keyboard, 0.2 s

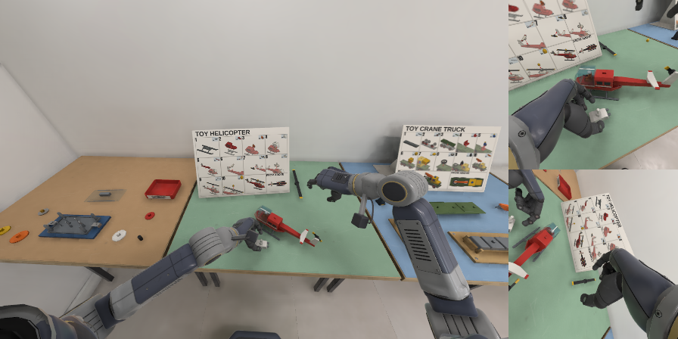R 223 429 391, 4 91 41, -79 -23 58, 38, tips 15 10 125, 15 83 125, 7 44 74, -10 40 66, -21 39 59. L 17 566 296, 50 86 -3, -11 3 -99, 27, tips 15 -18 124, 15 -75 125, 6 -44 75, -10 -40 66, -22 -39 59. Base. Camera 601, 0 64 77, 100 0 0

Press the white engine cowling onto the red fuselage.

L> d3 f12
